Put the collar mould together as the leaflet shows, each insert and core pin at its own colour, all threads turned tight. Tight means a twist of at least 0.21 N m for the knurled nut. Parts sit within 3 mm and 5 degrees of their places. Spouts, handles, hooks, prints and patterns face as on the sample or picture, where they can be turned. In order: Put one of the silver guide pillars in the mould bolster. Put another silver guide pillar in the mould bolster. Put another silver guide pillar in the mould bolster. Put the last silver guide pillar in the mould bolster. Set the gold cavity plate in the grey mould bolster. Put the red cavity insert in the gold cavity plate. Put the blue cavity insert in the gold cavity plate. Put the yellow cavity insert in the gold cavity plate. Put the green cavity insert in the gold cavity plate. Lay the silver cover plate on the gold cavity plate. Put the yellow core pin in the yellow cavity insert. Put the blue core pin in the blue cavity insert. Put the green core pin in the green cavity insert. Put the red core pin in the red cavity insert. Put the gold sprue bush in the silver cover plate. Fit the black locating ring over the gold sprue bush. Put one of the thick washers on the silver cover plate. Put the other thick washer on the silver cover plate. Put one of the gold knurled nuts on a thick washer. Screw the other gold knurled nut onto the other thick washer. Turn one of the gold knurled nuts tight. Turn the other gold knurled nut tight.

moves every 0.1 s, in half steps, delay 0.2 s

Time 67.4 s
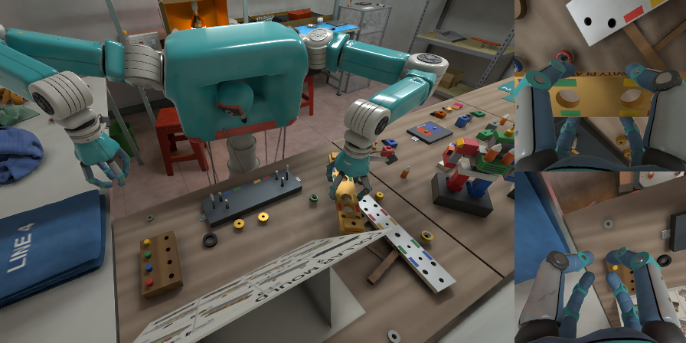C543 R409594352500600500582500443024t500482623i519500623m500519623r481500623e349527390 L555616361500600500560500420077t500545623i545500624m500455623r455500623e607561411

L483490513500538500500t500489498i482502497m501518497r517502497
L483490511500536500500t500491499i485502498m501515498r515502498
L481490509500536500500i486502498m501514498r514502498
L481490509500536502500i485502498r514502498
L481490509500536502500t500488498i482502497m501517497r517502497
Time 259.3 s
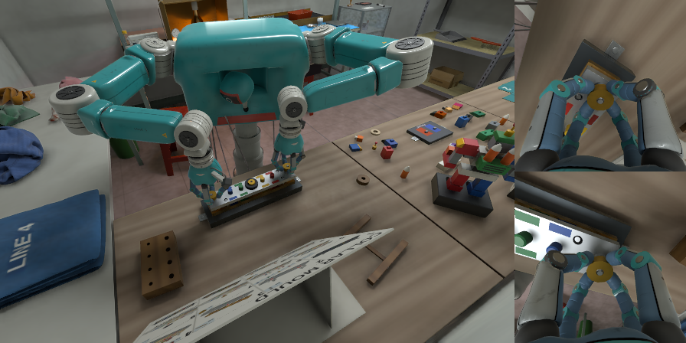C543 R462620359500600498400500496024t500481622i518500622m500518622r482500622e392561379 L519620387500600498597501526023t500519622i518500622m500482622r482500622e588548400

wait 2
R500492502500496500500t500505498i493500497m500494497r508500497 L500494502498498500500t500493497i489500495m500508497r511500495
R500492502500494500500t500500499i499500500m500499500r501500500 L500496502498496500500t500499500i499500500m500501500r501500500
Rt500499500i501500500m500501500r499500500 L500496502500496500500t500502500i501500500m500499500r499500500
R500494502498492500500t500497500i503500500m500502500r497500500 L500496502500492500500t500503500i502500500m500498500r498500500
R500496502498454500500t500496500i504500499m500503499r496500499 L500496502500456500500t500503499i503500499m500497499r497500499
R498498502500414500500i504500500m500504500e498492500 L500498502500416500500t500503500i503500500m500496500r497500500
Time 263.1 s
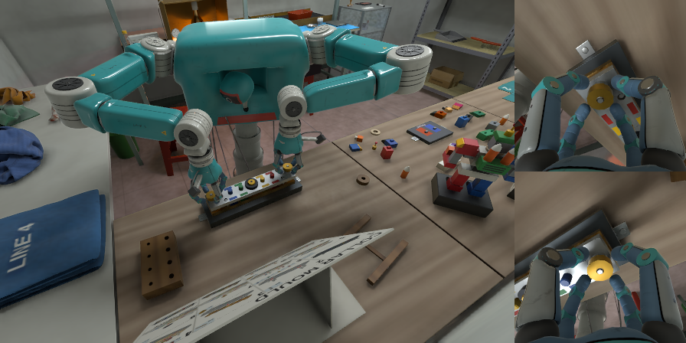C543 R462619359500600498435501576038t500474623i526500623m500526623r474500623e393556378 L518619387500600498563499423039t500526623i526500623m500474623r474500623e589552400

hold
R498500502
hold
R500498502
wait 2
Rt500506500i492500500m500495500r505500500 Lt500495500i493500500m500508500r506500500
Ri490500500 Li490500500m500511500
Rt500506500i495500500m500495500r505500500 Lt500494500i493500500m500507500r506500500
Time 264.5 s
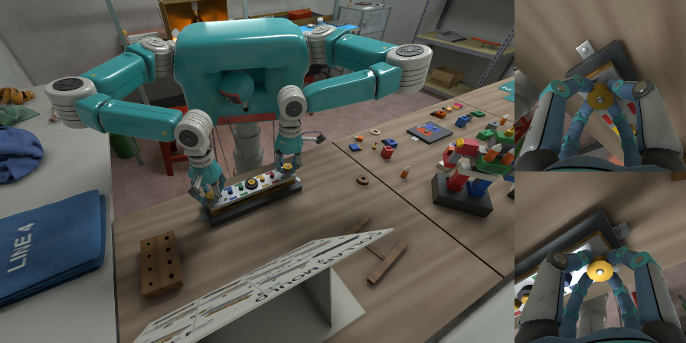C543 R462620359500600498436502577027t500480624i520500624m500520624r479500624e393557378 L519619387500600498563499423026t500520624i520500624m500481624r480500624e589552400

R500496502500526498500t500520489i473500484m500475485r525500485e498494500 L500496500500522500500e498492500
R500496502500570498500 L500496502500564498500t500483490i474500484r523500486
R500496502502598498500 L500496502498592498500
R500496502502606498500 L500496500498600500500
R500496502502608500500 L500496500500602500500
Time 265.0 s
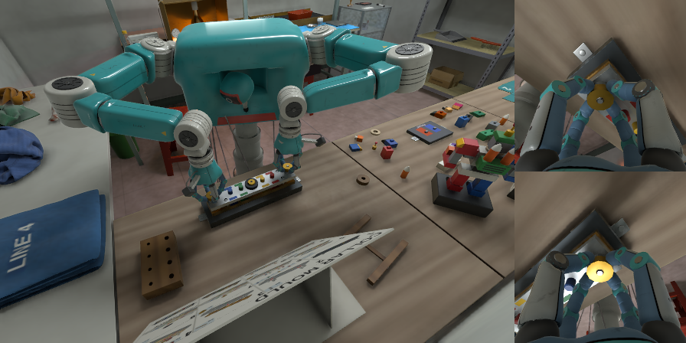C543 R462620359501600498456502590023t500482623i518500623m500518622r482500622e392556378 L519620387500600498545498410022t500519623i518500623m500483623r483500622e588551400

R500496502502610500500e500498500 L500496500500602498500t500482490i472500483m500527483r525500485
R498496502500610498500 L500496500500602498500t500480488i469500479m501530479r528500481
R498496502500610498500 L500496500500602500500t500477486i467500476m501533476r531500478e498490500
R500496502502610498500 L498496500500602500500t500476485i466500475m501534474r532500477
R500496502502608498500 L498494500498602498500m501534474
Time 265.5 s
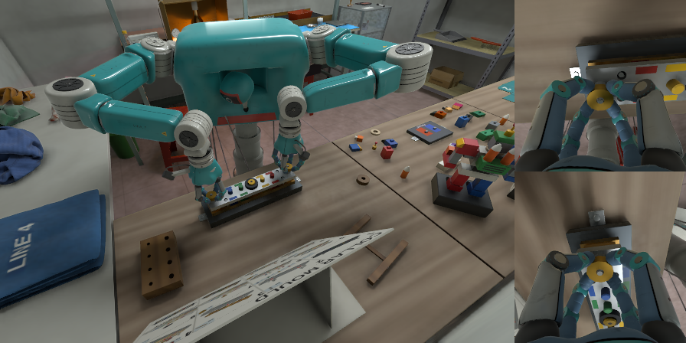C543 R462620359500600498554502584023t500482623i518500623m500518622r482500622e392557378 L519620387500600498452499412022t500518622i518500623m500483623r483500622e588551400

R500496502502608498500e500498500 L498494500498602500500m501534474
R498496502502610498500 L498496500500602500500
R498496502502610498500 L498494500500602500500
R500496502500610498500 L498494500500602498500
R500496502500610498500t500519489i473500483m501474484r526500484 L498494500500602498500e496490498
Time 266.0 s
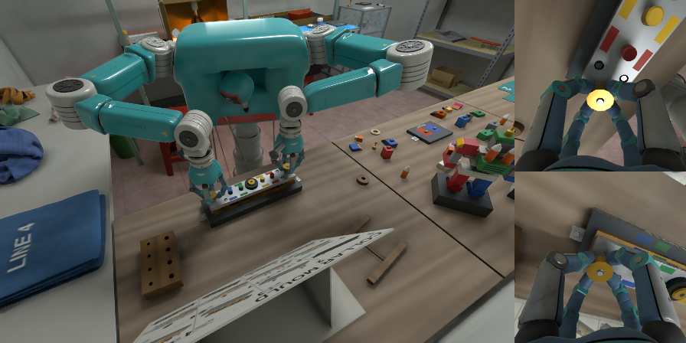C543 R462620359501600498600499496023t500482623i518500623m500518622r482500622e392557378 L519620387500600498401500490022t500518622i518500622m500483622r483500622e588550400

R498496502502608498500t500518490i474500485m501476486r524500486 L498494500500602500500
R498496502502598498500e502498500 L498494500500592500500
R500496502500580500500t500519489i473500483m501474484r526500484 L498494502498576500500
R500496502500566500500t500522487i469500479m501471480r529500481 L496496502498566500500
R498496502500562498500t500524485i467500476m501468477r532500478 L498496502500562500500
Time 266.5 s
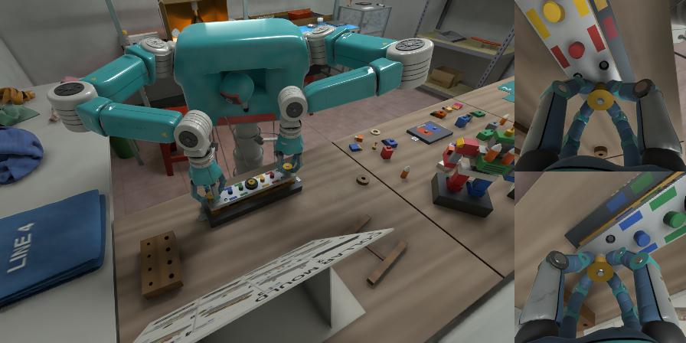C543 R462620359500600498550498414023t500482623i518500623m500518622r482500622e392559379 L519620387500600498433501574022t500518622i518500622m500483622r483500622e588549400

R498496502500562498500t500525484i466500475m501467476r533500477 L498494502500562498500
R498496502500562498500m501467476 L498494502500562498500
R500496502500562500500m501467476 L498496502500562500500
R500494502500564500500 L498496502500562500500
R500494502500564498500 L498494502500562498500
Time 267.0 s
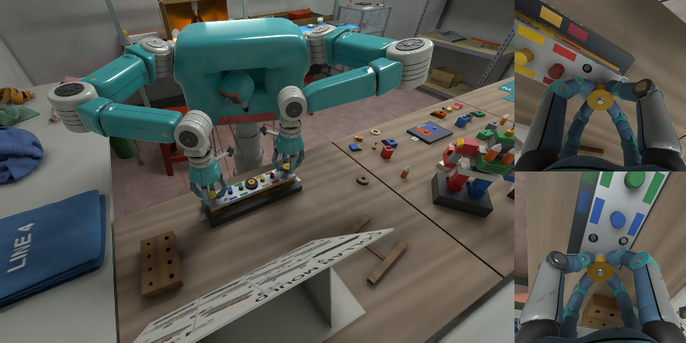C543 R462620359501600498493498400023t500482622i518500623m500518622r482500622e392560379 L519620387500600498486502599022t500518622i518500622m500483622r483500622e588549400

R498496502500562498500e498496500 L498494502500564498500i466499475m501534474r532499477
R498496502500550500500 L498496502500550500500i466499475m501534474r532499477
R500496502500526500500 L498494502500524500500i466499475m501534474r532499477
L498494502500508500500i466499475m501534474r532499477
Li466499475m501534474r532499477
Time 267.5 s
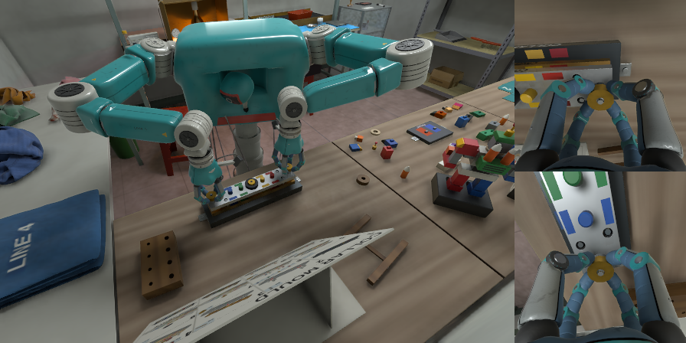C543 R462620359500600498443499418023t500482623i518500623m500519622r482500622e392560379 L519620387500600498539502592022t500518622i518500622m500483622r482500622e588549400

Li466499475m501534474r532499477
R498496502500512500500 Li466499475m501534474r532499478
R498496502500530500500 Li466499475m502534474r532499478
R498496502500532500500i465500474m501466475 Li466499475m502534474r532499478
R498496502500518500500 Li466499475m502534474r532498477
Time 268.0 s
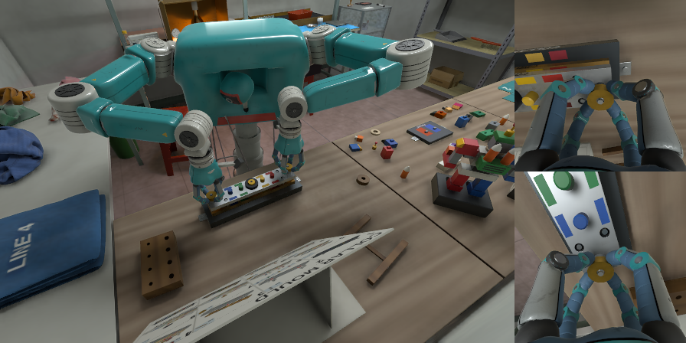C543 R462620359500600498435499424023t500482622i518500623m500519622r482500622e392560379 L519620387500600498541502591022t500518622i518500622m500483622r482500622e588549400

Rt500522487i468500478m501470479r529500480 Li466498475m502534474r532498477
Rt500524484i466500474m501467476r532500477 Li466498475m502534474r532498477
Rm501467476 Li466498474m502534473r532498477
Rm501467476 Li466498474m502534473r532498477
R498494502500504500500t500524485i466500475m502467476 Li466498474m502534473r532498477
R498494502500520500500m502467476 Li466498474m502534473r532498477
R498496502500534498500m502467476 Li466498475m502534474r532498478
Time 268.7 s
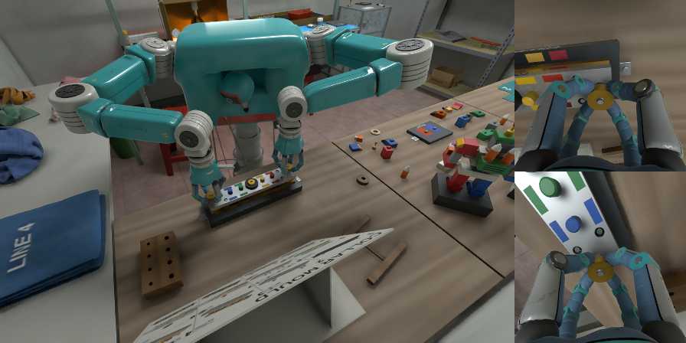C543 R462620359500600498427499432022t500483622i518500622m500518622r483500622e392560379 L519620387500600498541502591022t500518622i518500622m500483622r482500622e588549400

R498496502500526498500m502467476 Li466498475m502534474r532498478
Rm502467476 Li466498474m502534473r532498477
Rm502468477 Li466498474m502534473r532498477
Rm502468477 Li466498474m502534473r532498477
R500496502500504500500t500527481i462500468m502463470r535500471 Lt500473481i462498468m502538467r536498471
R500496502500508500500t500532475i457500459m501459461r540500462 L498496502498510500500t500468475i457499459m501542458r541499462
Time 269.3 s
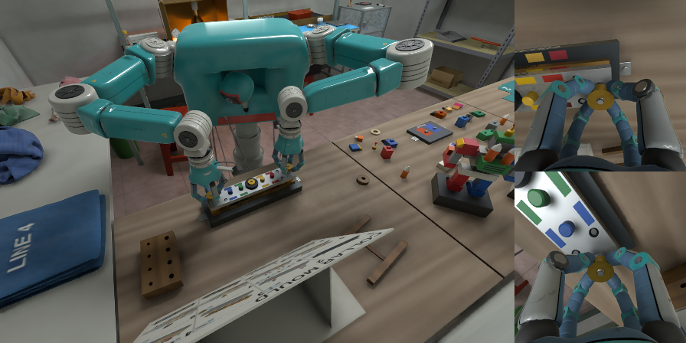C543 R462620359501600498417500445021t500483622i518500622m500518622r483500622e392561379 L519620387500600498541502591022t500518622i518500622m500483622r482500622e588549400

R498494502500514500500t500532474i457500457m501458459r541500460 L498494502498516500500t500467474i457499457m501543456r542499460e500490500
R498494502500524500500m501458459 L498494502500524500500i457499457m501543456r542499460
R498494502500532500500m501458459 L498494502500532500500i457499457m501543455r542499460
R498494502500534500500m501458459 L498494502500536500500i457499457m501543455r542499460
R498494502500534500500m501458459r541500461 L498494502500536500500i457499457m501543455r542499460
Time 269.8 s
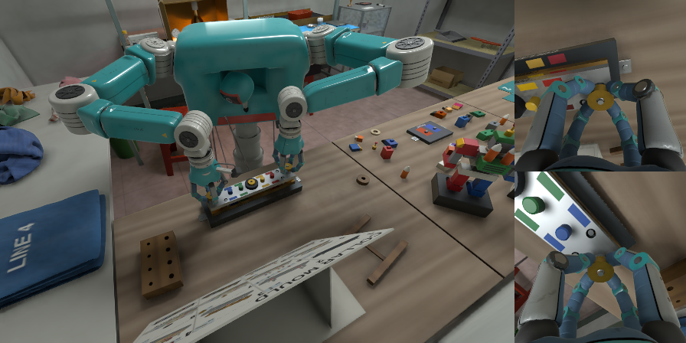C543 R462620359501600499411500455021t500483622i517500622m500517622r483500621e392561379 L519620387500600498552502586021t500518622i517500622m500483622r483500622e588548400

R498494502500532500500m502458459 L498494502500532498500i457499457m501543455r542498460
R498494502500528500500m502458459 L498494502498526500500i457499457m501543455r542498460
R498494502500518500500m502458459 L498494502498518500500i457499457m501543455r542498460
Rm502458459 Li457499457m501543455r542498460
Rm502458459 Li457499457m501543455r542498460
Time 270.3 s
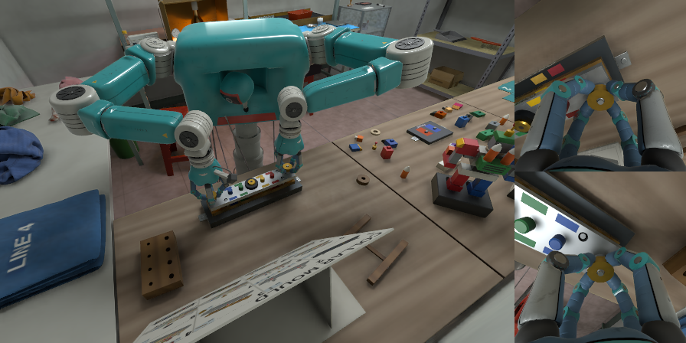C543 R462620359500600498402500478021t500483622i517500622m500518622r483500621e392561379 L519620387500600498571502570021t500518622i518500622m500483622r483500622e588548400

Rm502458459 Li457499457m501543455r542498460
Rt500526483i463500470m502464472r535500473 Lt500474482i463498470m501537469r535498473
Rt500510495i485500493m501485493r514500493 Lt500490495i485499492m501515492r514499493
Rt500499500i501500500m500501500r499500500 Lt500501500i501500500m500499500r499500500
Rt500498500i502500500m500502500r498500500 Lt500502500i502500500m500498500r498500500
Rt500497500i502500500m500503500r498500500 Lt500502500i502500500m500497500r498500500
Rt500497499i502500499m500503499r497500499 Lt500503500i503500500m500497500r498500500
hold
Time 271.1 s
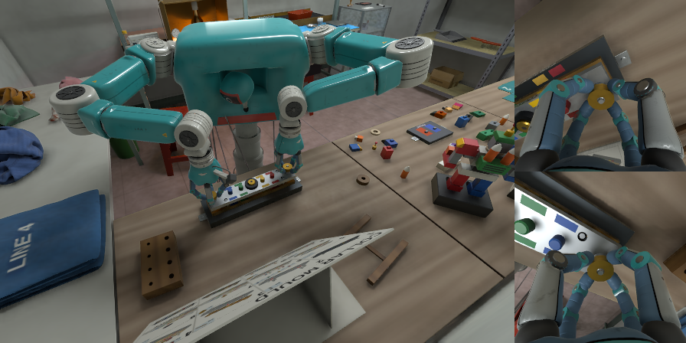C543 R462620359500600498402500480026t500481622i520500623m500520622r481500622e392561379 L518620387500600498573502569027t500521623i520500623m500481623r479500623e588548400

Rt500499500r498500500 Lt500501499r499500499
Ri502500500m500501500 Li502500500m500497500r498500500
Rt500498501i503500501m500502501r498500501 Lt500501500i502500500
R500494502r498500501 L500494502t500501501i502500500m500497500r498500500
R500480502t500498501m500502501r497500501 L500478502
R496460500 L504460502i501500500r499500500
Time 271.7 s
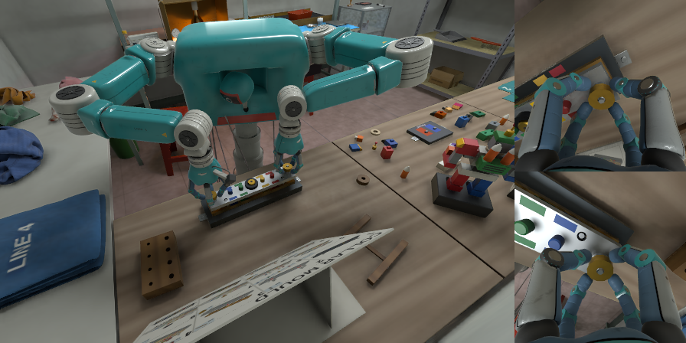C543 R462620359500600498402500481032t500478622i523500622m500523622r478500622e392561379 L518619387500600498573502568033t500524622i523500623m500477623r477500623e588548400

R474442498t500499500i501500500 L524444504502496500500
R450434495t500499500 L549432507502490500500t500501500
R431432494e443456524 L567430510502488500500
R423434493502500500500 L577434511502488500500
R423440493 L579442511502488500500r499500500
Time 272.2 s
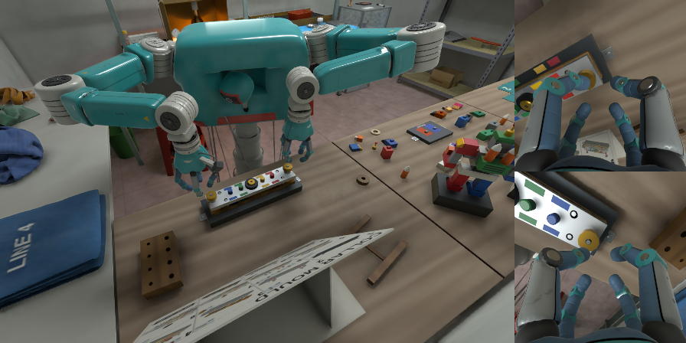C543 R456609358500600498402500481036t500475623i525500623m500524623r475500623e387555380 L524608388500600499571501571036t500525623i525500623m500475623r476500623e593541404

R427448493502500502500 L573450509502488500500
R444458496 L557460506502492500500e537476550
R464472496 L536472506500494500500
R482486499 L518484503
hold
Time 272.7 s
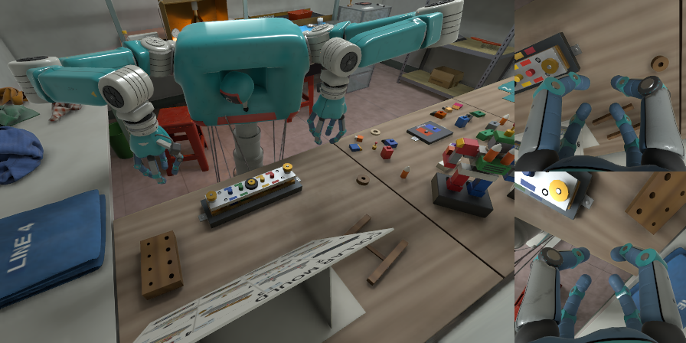C543 R436593356500600500402500481036t500475623i525500623m500524623r475500623e372547388 L544593390499600500563500578037t500526623i525500623m500475623r475500623e609533420

hold
L498498502
hold
hold
R500496500
hold
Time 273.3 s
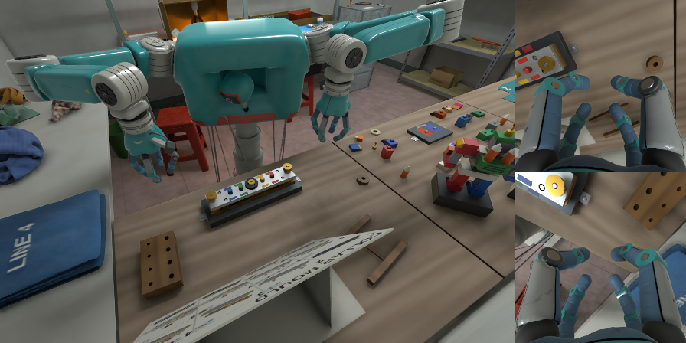C543 R434593356500600500402500481036t500475623i525500623m500524623r475500623e371546389 L546592390500600500562500579037t500526623i525500623m500475623r475500623e611532422

hold
hold
R500498502
L500498502
hold
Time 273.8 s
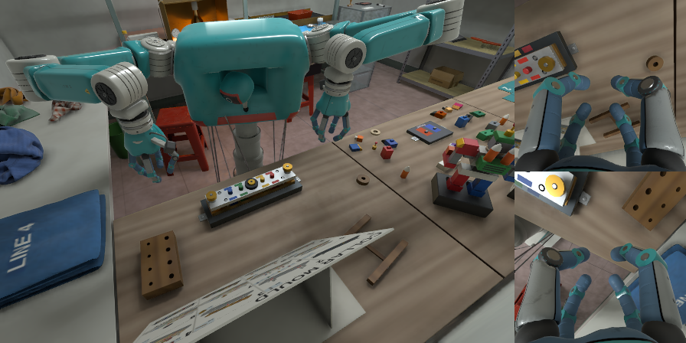C543 R434592356500600500402500481036t500475623i525500623m500524623r475500623e371546389 L546592390500600500562500579037t500526623i525500623m500475623r475500623e611532422

hold
hold
hold
hold
hold
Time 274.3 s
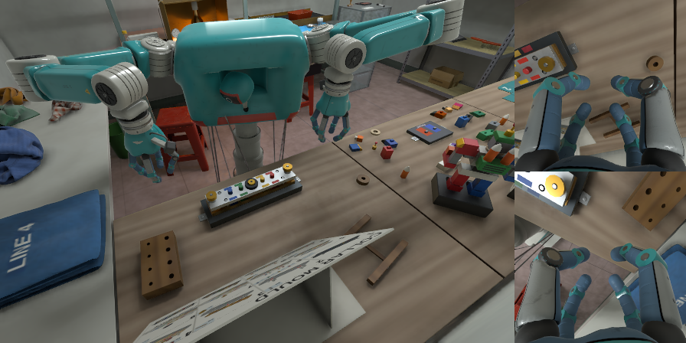C543 R434592356500600500402500481036t500475623i525500623m500524623r475500623e371546389 L546592390500600500562500579037t500526623i525500623m500475623r475500623e611532422

done
